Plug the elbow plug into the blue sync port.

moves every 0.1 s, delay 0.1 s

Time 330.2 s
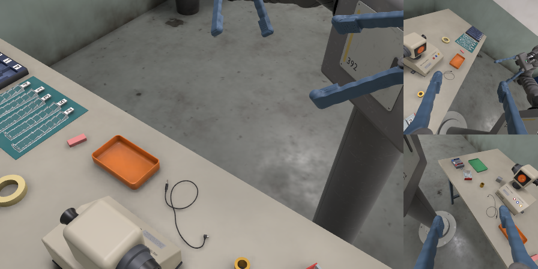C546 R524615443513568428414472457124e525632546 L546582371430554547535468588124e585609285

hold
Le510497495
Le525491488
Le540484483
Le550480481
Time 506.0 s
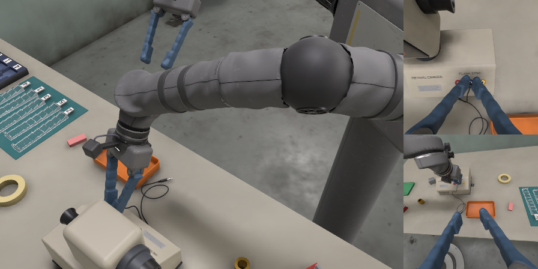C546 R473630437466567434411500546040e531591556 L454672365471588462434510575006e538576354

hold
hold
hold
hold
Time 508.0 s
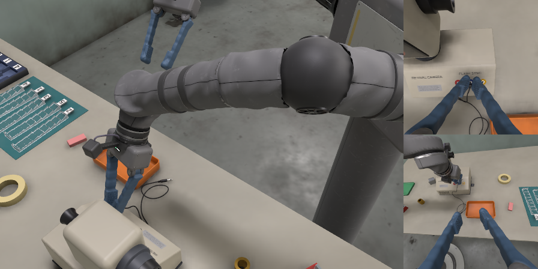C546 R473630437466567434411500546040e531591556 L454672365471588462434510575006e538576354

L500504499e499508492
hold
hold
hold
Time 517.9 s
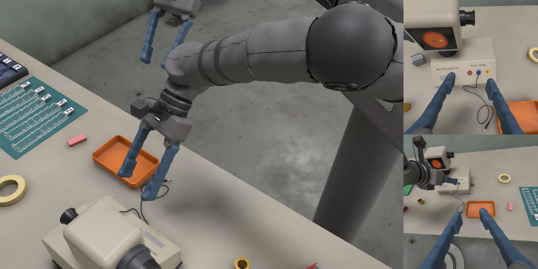C546 R473630437466567434411500546040e531591556 L467657369456576452435509575070e544562349

hold
hold
hold
hold
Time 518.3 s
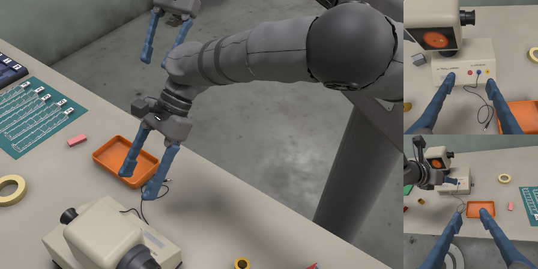C546 R473630437466567434411500546040e531591556 L467657370457576452435510575070e544562349

hold
L500501500
hold
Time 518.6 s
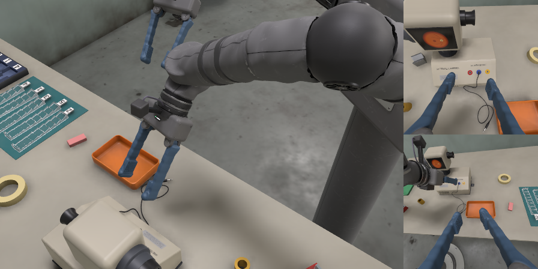C546 R473630437466567434411500546040e531591556 L467657370457576452435510575070e544562349

hold
hold
hold
hold
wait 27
done
